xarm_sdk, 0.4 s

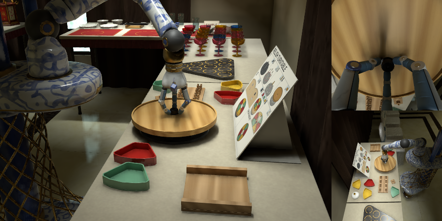R 508 31 75, 0 0 -100, -92 39 0, 31, tips 0 -23 146, 21 12 146, -20 12 146. Base. Camera 682 -1132 574, -16 91 -39, 99 16 -2
arm.set_servo_cartesian([508.4, 31.0, 75.0, 180.0, 0.1, -112.7])
arm.set_gripper_position(186)
arm.move_thumb(0.0, -23.0, 145.5)
arm.move_index(21.5, 11.8, 146.4)
arm.move_middle(-19.5, 12.3, 145.7)
base.move(0.0, 0.0, 0.0)

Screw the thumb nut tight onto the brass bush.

arm.set_servo_cartesian([507.4, 30.0, 74.6, 179.5, -0.1, -110.6])
arm.set_gripper_position(248)
arm.move_thumb(0.0, -28.3, 146.7)
arm.move_index(24.7, 14.7, 146.3)
arm.move_middle(-24.5, 14.3, 146.7)
